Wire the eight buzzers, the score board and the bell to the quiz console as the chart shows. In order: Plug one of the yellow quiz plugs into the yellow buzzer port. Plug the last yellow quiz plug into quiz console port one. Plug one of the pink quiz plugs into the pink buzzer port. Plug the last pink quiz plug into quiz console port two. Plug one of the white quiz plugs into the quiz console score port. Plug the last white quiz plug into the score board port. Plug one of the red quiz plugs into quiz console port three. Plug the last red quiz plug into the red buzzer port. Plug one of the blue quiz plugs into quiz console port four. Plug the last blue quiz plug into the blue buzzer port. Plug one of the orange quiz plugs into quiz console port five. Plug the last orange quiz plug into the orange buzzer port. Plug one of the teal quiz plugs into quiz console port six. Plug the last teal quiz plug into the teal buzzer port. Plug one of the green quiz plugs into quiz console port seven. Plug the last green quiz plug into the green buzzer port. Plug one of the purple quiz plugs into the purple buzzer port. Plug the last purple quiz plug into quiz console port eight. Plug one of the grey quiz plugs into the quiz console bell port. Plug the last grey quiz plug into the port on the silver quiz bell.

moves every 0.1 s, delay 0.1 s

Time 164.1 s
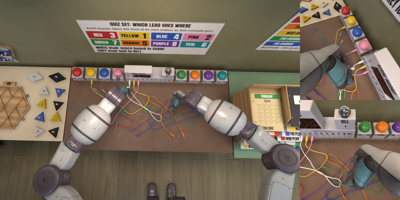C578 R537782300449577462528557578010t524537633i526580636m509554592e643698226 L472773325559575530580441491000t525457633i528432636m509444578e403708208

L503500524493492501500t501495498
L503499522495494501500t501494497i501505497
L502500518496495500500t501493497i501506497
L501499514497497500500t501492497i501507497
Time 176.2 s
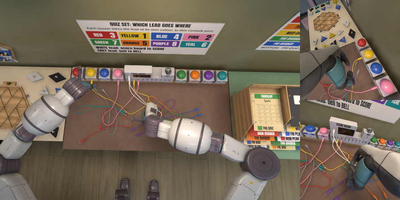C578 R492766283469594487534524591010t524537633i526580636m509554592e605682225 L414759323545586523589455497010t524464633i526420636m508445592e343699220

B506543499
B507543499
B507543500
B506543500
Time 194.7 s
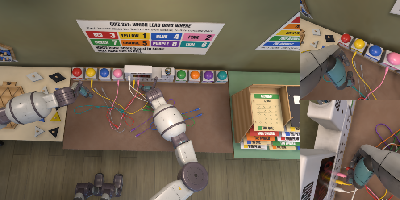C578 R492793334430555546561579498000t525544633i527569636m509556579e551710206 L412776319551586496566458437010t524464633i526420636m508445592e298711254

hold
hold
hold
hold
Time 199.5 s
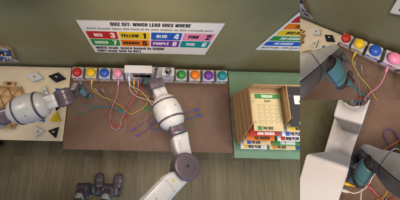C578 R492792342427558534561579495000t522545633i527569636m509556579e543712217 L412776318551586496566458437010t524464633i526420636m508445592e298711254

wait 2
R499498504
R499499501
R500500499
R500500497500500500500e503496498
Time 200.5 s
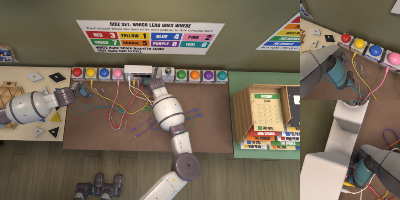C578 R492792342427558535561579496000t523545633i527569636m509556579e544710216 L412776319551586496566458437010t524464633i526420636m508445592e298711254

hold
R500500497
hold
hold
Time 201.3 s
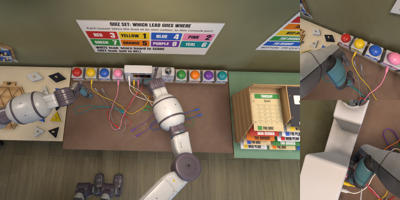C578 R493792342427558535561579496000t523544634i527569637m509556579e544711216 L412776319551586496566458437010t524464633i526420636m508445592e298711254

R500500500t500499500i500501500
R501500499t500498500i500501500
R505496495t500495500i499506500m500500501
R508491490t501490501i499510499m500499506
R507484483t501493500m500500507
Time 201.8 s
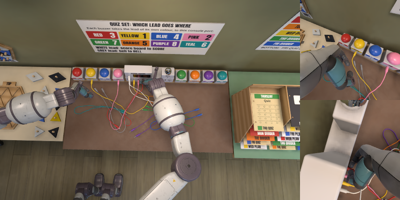C578 R494791341427558535561579496004t523540634i527574637m509555579e545710214 L412776319551586496566458437010t524464633i526420636m508445592e298711254

R500479476t501497499m500500507
R494476468500498497500t501501499m500500507
R490477463499496493500t500502500m500499506
R491482461499494489500m500500505e515482481
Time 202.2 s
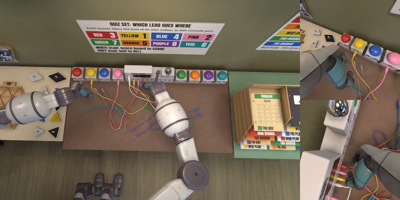C578 R493782328429562534565576497011t524536633i526580636m509554590e553704205 L412776319551586496566458437010t524464633i526420636m508445592e298711254

R494487464499493487500e512483485
R496492471499494488500
R498496479499495491500
R499499489499497495500
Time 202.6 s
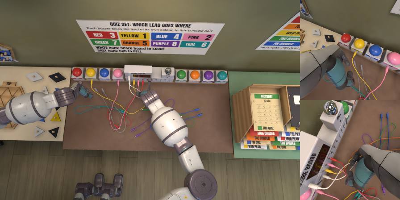C578 R492779316437572529575566501011t524537633i526580636m509555593e557699200 L412776318551586496566458437010t524464633i526420636m508445592e298711254

hold
hold
hold
L502500496501504500500
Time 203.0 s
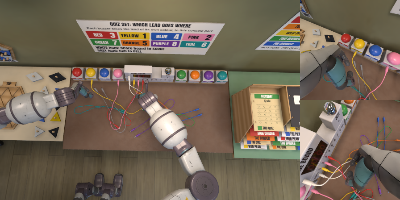C578 R492779314438574527577564502011t524537633i526580636m509555593e557699200 L412776319551586496566458437010t524464633i526420636m508445592e298711254

L504499491503508501500
L507500485504512502500
L510499481505515502500
L511500478505518502500e494496498
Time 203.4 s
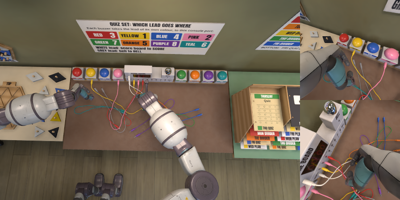C578 R492778314438574527577564502011t524537633i526580636m509555593e557699200 L415776313549587493556463426010t524464633i526420636m508445592e297711254

L511500477505519502500e493495498
L511500478506519501500e493496498
L511500478506518500500
L511501479506518500500
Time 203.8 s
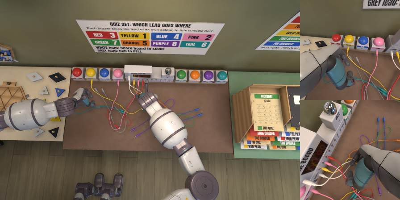C578 R492779314438574527577564502011t524537633i526580636m509555593e557699200 L419776304544589488535471411010t524464633i526420636m508445592e294709253

L511502479506518500500
L510504479505519500500
R500500500 L510505479505519499500e492500496
L510506480505518498500e492500496
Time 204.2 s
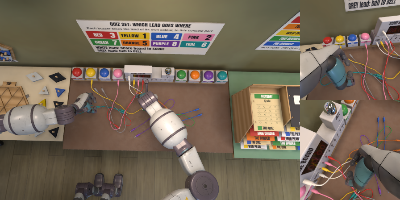C578 R492778314438574527577564502011t524537633i526580636m509555593e557699200 L423778295540590484511479403010t524464633i526420636m508445592e291710251

L510507480506518498500e493502495
L509509480506518498500e493503495
L509509480505519497500e493504495
L509512480504519497500e493506495
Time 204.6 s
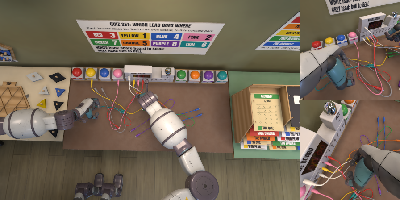C578 R492778314438574527577564502011t524537633i526580636m509555593e557699200 L427780288538591483488486402010t524464633i526420636m508445592e289711250

L509512481505518497500e494506495
L509512482505518496500e495504496
L509514481504518496500
L509516480504518496500
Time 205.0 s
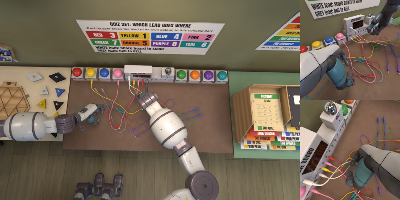C578 R492778314438574527577564502011t524537633i526580636m509555593e557699200 L430785280537591479463494407010t524464633i526420636m508445592e287713248

L510517479503516496500
L509518481502512497500
L507516485501507498500
L504511491
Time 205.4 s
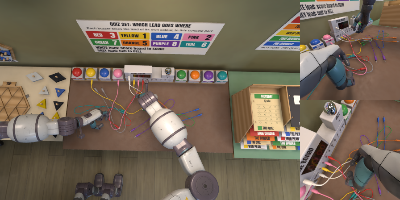C578 R492778314438574527577564502011t524537633i526580636m509555593e557699200 L434792272536590476445500417010t524464633i526420636m508445592e288716248

L502504497500501499500
hold
hold
hold
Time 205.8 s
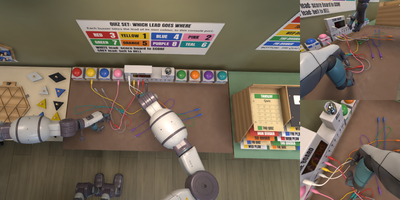C578 R492778314438574527577564502011t524537633i526580636m509555593e557699200 L435794271536590476443501418010t524464633i526420636m508445592e288717247

L496504507497500502500e504488506
L492508514493500504500
L490510521491500506500
L489512521491500506500
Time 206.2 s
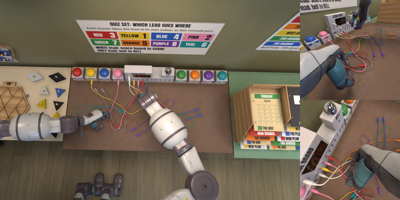C578 R492778314438574527577564502011t524537633i526580636m509555593e557699200 L432796275532589469443492418010t524464633i526420636m508445592e291711251

L491515518493500505500
L493518511495500504500e511493507
L497519505e509501504
L497518502
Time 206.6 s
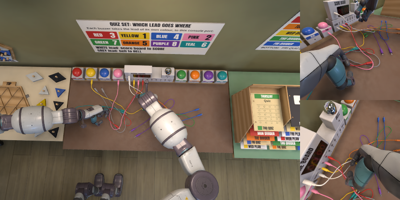C578 R492778314438574527577564502011t524537633i526580636m509555593e557699200 L429803280528588462444483419010t524464633i526420636m508445592e295707254

L490513499
L480506498500500500500
L472502498i500501500
L470502498e478493490
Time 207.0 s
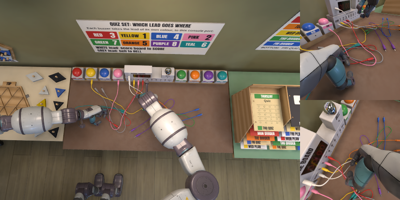C578 R492778314438574527577564502011t524537633i526580636m509555593e557699200 L423806279528588462444483419010t524463633i526419636m508445592e290708251

L471502498e479492490
L472501498e480492490
L472502498i499501499e480493489
L471502498e480493489
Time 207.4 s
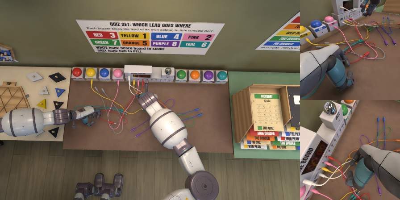C578 R492779314438574527577564502011t524537633i526580636m509555593e557699200 L412806279528589463444483419010t524463633i526420635m508445592e282705247

L471501498e480492489
L471501498
L472501498
L474499498i499500501
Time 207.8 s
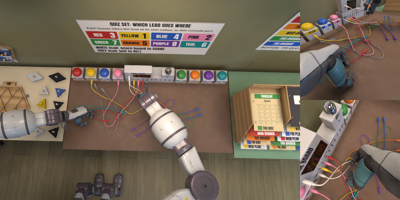C578 R492778314438574527577564502011t524537633i526580636m509555593e557699200 L400806278528589463444483419010t524463633i526420635m508445592e274703242

L484488498500497500500
L497479499500494500500
L507480498501490499500
L511488498503487499500i500500499e495514492
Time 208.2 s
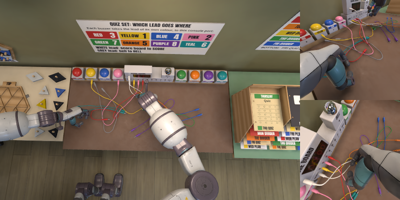C578 R492778314438574527577564502011t524537633i526580636m509555593e557699200 L399799277532589466452484414010t524463633i526420636m508445592e268702238

L512494497504484498500
L513493499504484498500
L512495497504483498500
L513494498505483499500
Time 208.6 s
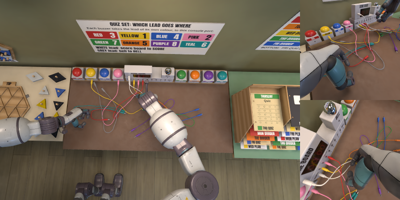C578 R491778314438574527577564502011t524537633i526580636m509555593e557699200 L404797277539589477470489405010t524463633i526420635m508445592e267712234

L514495497505483499500
L515494498505484499500e512524500
L514495497505484500500e515523503
L514494497505484500500e517522504
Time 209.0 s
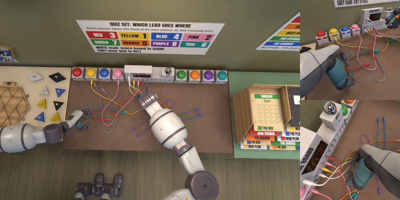C578 R492778314438574527577564502011t524537633i526580636m509555593e557699200 L409794277544590493492496400010t524463633i526420635m508445592e271722233

L512497497504486500500
L509496499503490500500
L504499499
L502500500501498500500
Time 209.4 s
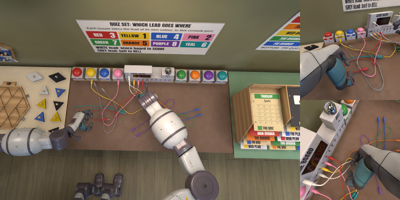C578 R492778314438574527577564502011t524537633i526580636m509555593e557699200 L413793277544590502507499400010t524463633i526420635m508445592e276729234

hold
hold
hold
L510504501500501501500
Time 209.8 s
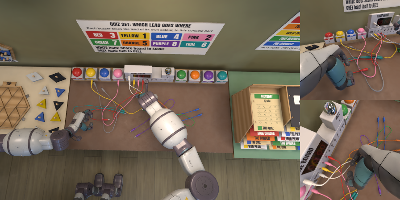C578 R492778314438574527577564502011t524537633i526580636m509555593e557699200 L413793277544590503508500400010t524463633i526420635m508445592e277729234

L519509503500502501500
L528513505500503500500e526509514
L531514506500503500500e528509514
L531515506e529511513
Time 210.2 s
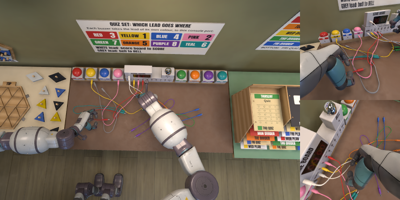C578 R492779314438574527577564502011t524537633i526580636m509555593e557699200 L423798279544590501504500400010t524463633i526420635m508445592e286732239

L527516505500502500500e526512509
L517517503e517511504
L508515502501501500500e509509500
L502515500e504508497
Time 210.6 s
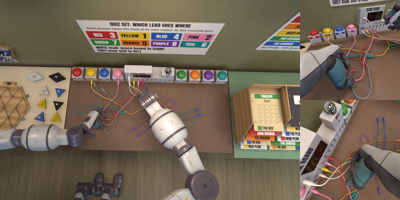C578 R492778314438574527577564502011t524537633i526580636m509555593e557699200 L431805280543590501502500400010t524463633i526420635m508445592e293736241

L500513500
L500508500
hold
L500504500
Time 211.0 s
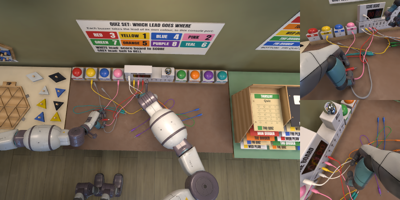C578 R491778314438574527577564502011t524537633i526580636m509555593e557699200 L431807280543590501502500400009t525463632i526420635m508445592e294738241

Lt499501501
hold
Lt498502502
hold
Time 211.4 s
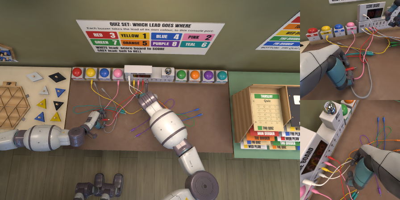C578 R491778314438574527577564502011t524537633i526580636m509555593e557699200 L431807280543590501502500400009t525462632i526420635m508445592e294738241

Lt499499502i500503501
L500503501t499497501i500504501
Li500505500
Lt499502501i501506500
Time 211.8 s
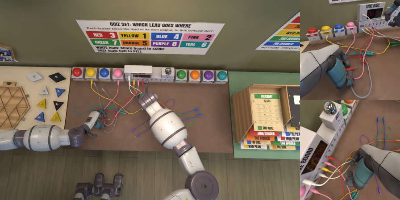C578 R492778314438574527577564502011t524537633i526580636m509555593e557699200 L431807280543590501502500400006t525461633i526424636m508445592e294738241

Li501505500
Li501505500
Li501505500
Li500505500
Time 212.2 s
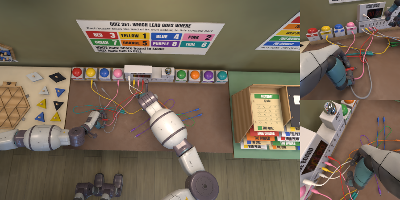C578 R492778314438574527577564502011t524537633i526580636m509555593e557699200 L431807280543590501502500400003t525462632i528431636m508445592e294738241

Li500505500
Li501505499
Lt499497500i501502498
Lt499493499i501505497m500500497
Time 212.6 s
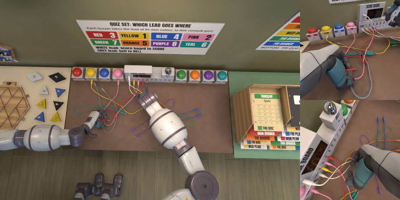C578 R492778314438574527577564502011t524537633i526580636m509555593e557699200 L431807280543590501502500400002t525462633i528434636m508445592e294738241

Lt500490497i501508495m501500496
Lt500490497
Lt500490497i502508496m500500496
Lm500500496
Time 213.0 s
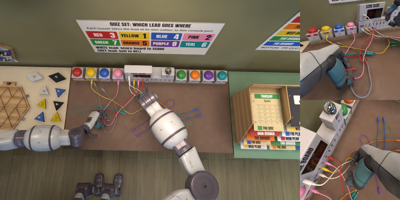C578 R492778314438574527577564502011t524537633i526580636m509555593e557699200 L431807280543590501502500400000t525460632i529435635m509445587e294738241

Lm500500496
Lt500490497i501509495m500500496
hold
Li500509495m500500496
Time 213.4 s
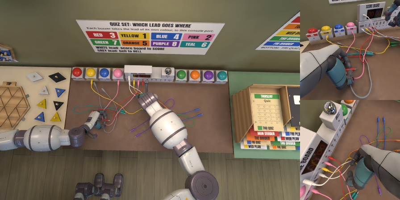C578 R492778314438574527577564502011t524537633i526580636m509555593e557699200 L431807280543590501502500400000t526460633i530435635m509445583e294738241

hold
hold
Lm500499498
L499501501
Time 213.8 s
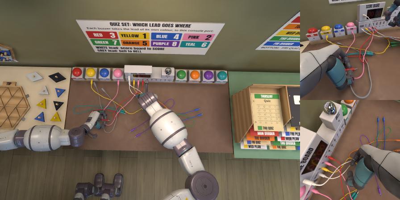C578 R492778314438574527577564502011t524537633i526580636m509555593e557699200 L431807280543590501502500400000t526460633i529435635m509445580e294738241

L499498501
L499494501
L500491501
L499486500
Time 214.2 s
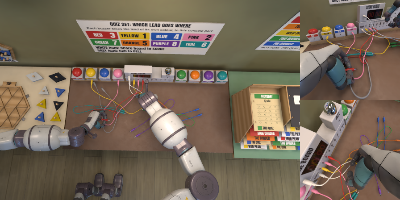C578 R491778314438574527577564502011t524537633i526580636m509555593e557699200 L431804280543590501502500400000t524460633i529435636m509444578e294738241

L498481500e496488505
L494475500e492483505
L489471500e487481502
L486473500e484483500
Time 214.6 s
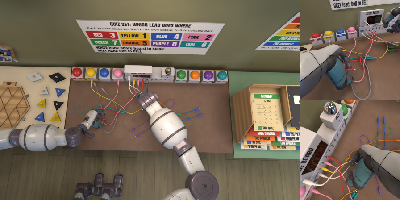C578 R492778314438574527577564502011t524537633i526580636m509555593e557699200 L428796280544590501502500400000t524460633i529435636m509444578e290732242

L487479500
L492487499
L496493500
hold
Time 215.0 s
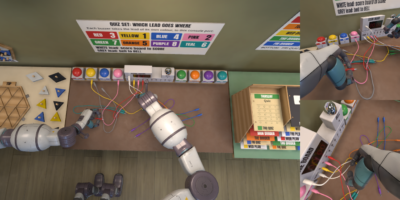C578 R492778314438574527577564502011t524537633i526580636m509555593e557699200 L424789280544590501502500400000t524460633i529435636m509444578e286728242

hold
hold
hold
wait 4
Lt502484493i502514491m500500501
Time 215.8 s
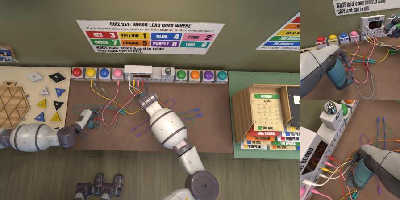C578 R492778314438574527577564502011t524537633i526580636m509555593e557699200 L424789280543590501502500400000t524460633i529435636m509444578e286728242

Lt503479490i503519487
Li504520487
Lt503479489
Lm500500499
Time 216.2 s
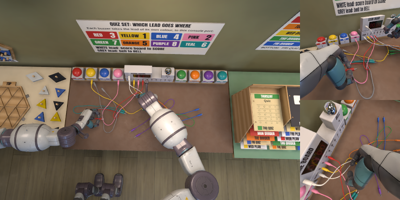C578 R492778314438574527577564502011t524537633i526580636m509555593e557699200 L424789280543590501502500400000t524459633i528435636m509444579e286728242

Li505520486
hold
R496499499500498499500 L500500500500498500500
R490498496500495498500 L498499502500494500500
R481497493501491497500 L496497504500490500500
R473496491501488496500 L494496507500485500500e509507502
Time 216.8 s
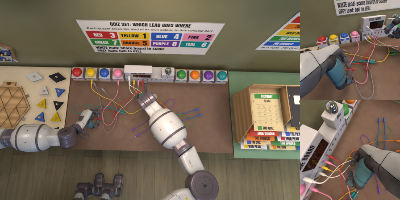C578 R489778313438575525578562506011t524537633i526580636m509555593e557699200 L424789280543590503507500400000t524459633i528435636m509444578e287730241

R467497489501485496500 L494495509500482500500e514508504
R465502488501483495500 L494495509500480500500e517509504
R465509487501483495500 L493496509500480501500e518511504
R466513487502484496500 L493496510500480501500e519510504
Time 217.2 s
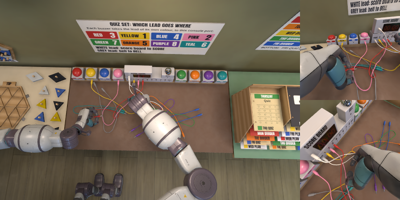C578 R476778308440579513579557524011t524537633i526580636m509555593e554700204 L421787284542590513531499405000t524459633i528435636m509444578e293733242

R472515489501487497500 L493496511499480500500e519510505
R479511492501490498500 L492494513499480500500e518508505
R488507495501494498500 L490495515498480499500e516508504
R494503498501497499500 L488495518496480498500e512506502
